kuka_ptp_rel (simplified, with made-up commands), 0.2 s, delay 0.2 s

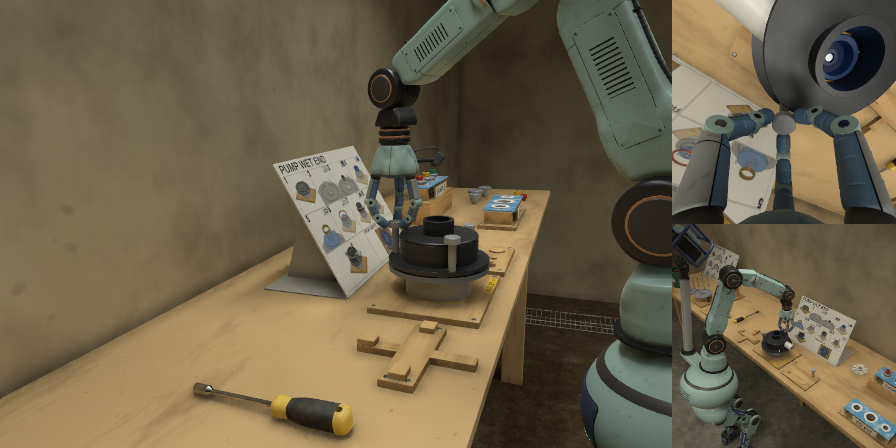R joints 19 7 107 4 57 -118, 399 -132 147, 0 0 -100, -13 99 0, 27, tips 0 -22 145, 19 10 145, -19 10 146. Torso joints 226. Base. Camera 86 792 372, 42 -88 -23, -91 -42 -4

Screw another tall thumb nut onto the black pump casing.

PTP_REL {A1 -0.02, A2 -0.03, A3 0.01, A4 -0.01, A5 -0.02, A6 2.50}
GRIP(23.6)
SET_index({index_x -1.9, index_y -1.4, index_z -0.7})
